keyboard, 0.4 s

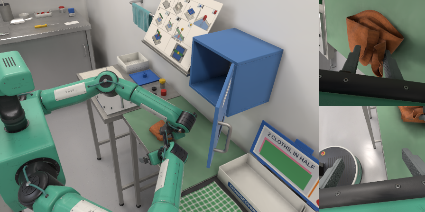R -25 823 793, -37 66 65, 87 0 49, 110. L 36 859 983, -34 74 58, 37 67 -64, 42. Base. Camera 1760, 0 58 81, 100 0 0

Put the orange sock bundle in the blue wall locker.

L> r2 s2
